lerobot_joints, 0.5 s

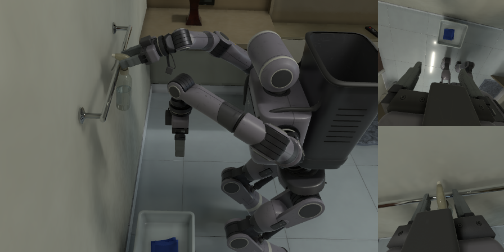R joints 127 -11 -85 43 61 -75 55, 612 43 1193, 93 0 -37, 1 -100 1, 56. L joints 152 40 -128 84 -48 103 -147, 415 291 1043, 0 0 -100, 0 -100 0, 94. Torso joints 190. Camera 402 1173 1836, -1 -77 -64, -100 -1 3
{"right_j1.pos": 127.0, "right_j2.pos": -10.5, "right_j3.pos": -84.9, "right_j4.pos": 43.1, "right_j5.pos": 60.9, "right_j6.pos": -75.2, "right_j7.pos": 55.2, "right_grip.pos": 60, "left_j1.pos": 151.9, "left_j2.pos": 39.9, "left_j3.pos": -128.3, "left_j4.pos": 83.9, "left_j5.pos": -47.6, "left_j6.pos": 102.8, "left_j7.pos": -147.1, "left_grip.pos": 100, "t1.pos": 189.7}

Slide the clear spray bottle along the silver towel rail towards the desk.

{"right_j1.pos": 127.1, "right_j2.pos": -10.5, "right_j3.pos": -84.9, "right_j4.pos": 43.1, "right_j5.pos": 60.9, "right_j6.pos": -75.2, "right_j7.pos": 55.2, "right_grip.pos": 20, "left_j1.pos": 151.9, "left_j2.pos": 39.9, "left_j3.pos": -128.3, "left_j4.pos": 83.9, "left_j5.pos": -47.6, "left_j6.pos": 102.8, "left_j7.pos": -147.1, "left_grip.pos": 100, "t1.pos": 189.7}
